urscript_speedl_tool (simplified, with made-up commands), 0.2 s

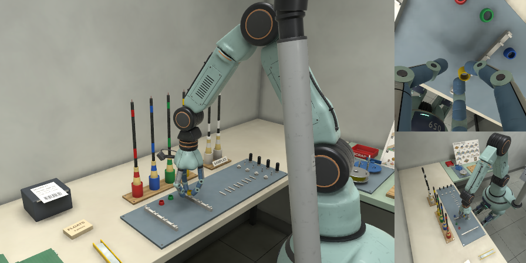R -25 540 967, -1 100 0, 62 0 79, 24, tips 0 -27 147, 14 7 150, -15 7 150. Base. Camera 603, 0 33 94, 100 -1 0

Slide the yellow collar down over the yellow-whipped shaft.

speedl(in_tool([0.069, 0.093, -0.223, -0.03, -0.02, -0.67]), a=5)
rq_move(238)
set_thumb([0.000, 0.000, 0.000])
set_index([0.000, 0.000, 0.000])
set_middle([0.000, 0.000, 0.000])
set_base([0.000, 0.000, 0.00])
